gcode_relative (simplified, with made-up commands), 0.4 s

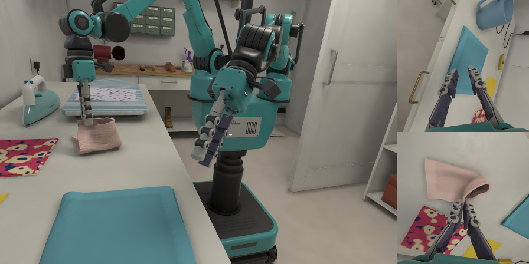R 373 -649 893, 15 5 -99, 92 36 16, 4. L 729 -410 939, 41 -49 -77, 50 -58 64, 26. Camera 1128 -553 1136, -89 29 -35, 28 96 8

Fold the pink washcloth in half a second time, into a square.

T1 G91 G1 X-6.5 Y-2.6 Z-2.7 A0.3 B-0.7 C-0.1 S0.0
T2 G91 G1 X-0.1 Y-0.4 Z0.0
